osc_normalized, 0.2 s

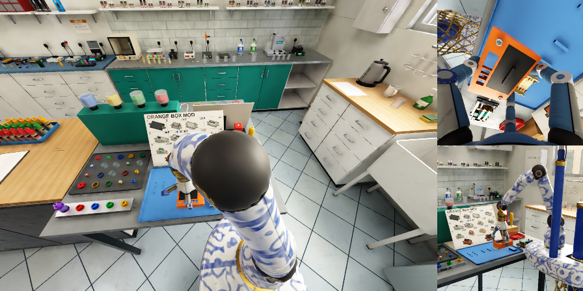R 322 242 86, 1 -1 -100, 100 1 1, 80, tips 0 -61 146, 32 23 146, -37 22 146. Base. Camera 19 144 716, 68 -6 -73, -9 -100 0

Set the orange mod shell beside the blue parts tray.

[-0.041, 0.328, -0.006, 0.000, 0.000, 0.000, 0.09, 0.000, 0.000, 0.000, 0.000, 0.000, 0.000, 0.000, 0.000, 0.000, 0.000, 0.000, 0.000]
